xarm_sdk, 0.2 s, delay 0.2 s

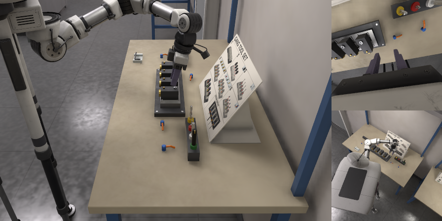R 636 -271 1049, -21 11 -97, -43 -90 -1, 39. Base. Camera 181 -1166 1610, 35 74 -57, 90 -43 0
arm.set_servo_cartesian([636.0, -271.1, 1049.0, -179.7, 13.6, -25.3])
arm.set_gripper_position(301)
base.move(0.0, 0.0, 0.0)

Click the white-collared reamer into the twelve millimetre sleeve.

arm.set_servo_cartesian([632.3, -382.2, 1044.2, -179.3, 19.4, -25.2])
base.move(0.0, 0.2, 0.0)
